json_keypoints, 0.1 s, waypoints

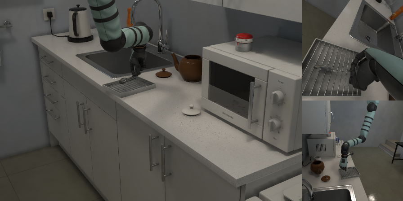R -303 332 51, 33 -8 -94, -91 25 -34, 0, tips 15 41 108, 21 51 109, 5 45 62, -12 43 56, -28 40 51. Base. Camera 1316 -548 686, -80 47 -38, 52 86 -2
{"arm": {"points": [-341.9, 341.2, 164.3, -293.4, 329.5, 54.7, -311.6, 334.4, 47.9], "thumb": [15.2, 41.1, 107.8], "index": [21.2, 51.2, 108.6], "middle": [5.0, 44.8, 62.2], "ring": [-11.8, 43.0, 55.5], "little": [-27.8, 40.2, 50.5]}, "base": [0.0, 0.0, 0.000]}

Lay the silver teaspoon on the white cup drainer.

{"arm": {"points": [-341.6, 340.5, 141.6, -293.1, 328.8, 32.0, -311.3, 333.7, 25.3], "thumb": [18.9, 51.8, 101.6], "index": [20.2, 42.0, 102.7], "ring": [-11.6, 42.5, 56.0], "little": [-27.4, 39.9, 50.9]}, "base": [-0.1, -0.1, 0.000]}
